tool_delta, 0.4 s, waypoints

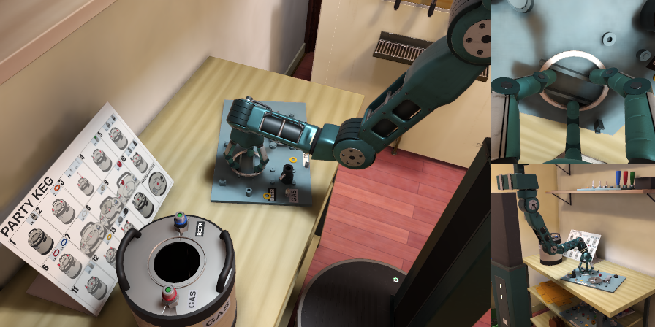R 10 876 820, 0 100 0, -20 0 -98, 51, tips 0 -34 153, 29 17 153, -29 17 152. Base. Camera 1705, 0 73 68, 100 0 0

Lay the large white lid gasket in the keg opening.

R500500500500500500533t500484500i515508500m485508500 B500500500
